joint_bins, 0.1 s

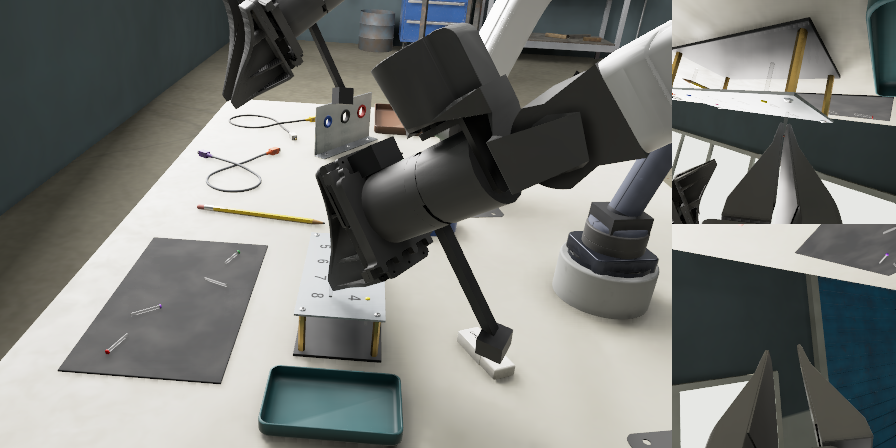R joints 12 -25 131 18 84 -10, 391 -221 161, 79 27 -56, -38 92 -9, 24. L joints 40 -17 147 -3 81 -4, 302 63 68, 51 -63 -59, 76 65 -4, 3. Camera 389 525 350, -15 -89 -43, -99 15 5

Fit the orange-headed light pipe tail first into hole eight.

128 128 128 128 128 128 81 128 129 130 125 128 128 2
